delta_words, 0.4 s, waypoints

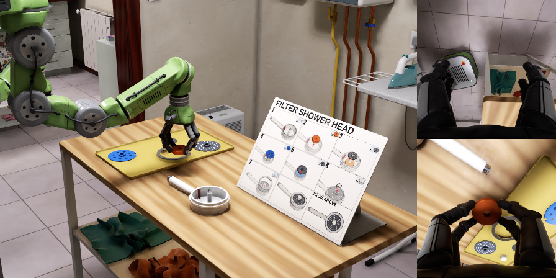R -93 715 1677, -1 100 1, -94 -1 33, 37, tips 19 -26 146, 18 27 146, -18 29 146, -18 -27 146. L -651 745 2074, 0 100 0, 78 0 63, 126, tips 18 74 147, 18 -74 147, -18 -74 147, -18 74 147. Base. Camera 806, 0 38 93, 100 0 0

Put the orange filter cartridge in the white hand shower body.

R right 62 up 4 near 139 tipnear 1 ccw 21 close 15t500510497i500484495m500485496r500516496 L right 0 tipaway 0 B500500500
